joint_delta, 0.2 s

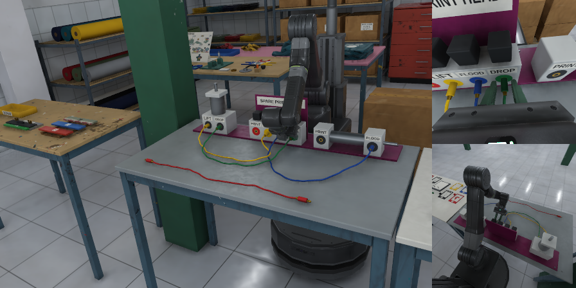R joints -8 45 88 6 96 6, 388 7 58, -76 0 -65, 0 100 0, 32. Torso joints 423. Base. Camera 1736 579 684, -75 -53 -40, -54 83 -11

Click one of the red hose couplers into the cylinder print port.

R500498492500509501500 B500500500
